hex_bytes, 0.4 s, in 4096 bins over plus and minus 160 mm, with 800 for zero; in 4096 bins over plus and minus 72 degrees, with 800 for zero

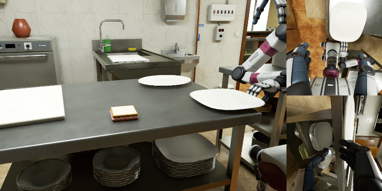R 560 350 1052, -87 41 -27, -39 -91 -12, 26, tips 0 -24 144, 23 21 147, 0 20 146, -23 22 147. L 510 -24 928, 0 100 0, -30 0 95, 126, tips 0 76 145, 23 -74 147, 0 -74 147, -23 -74 147. Camera 701, 0 30 95, 100 0 0

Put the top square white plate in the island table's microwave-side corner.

7FC8EC9E78A6801802C67800800800800800800800800800800800800801800800800800800000800800800800800800800800800800800800
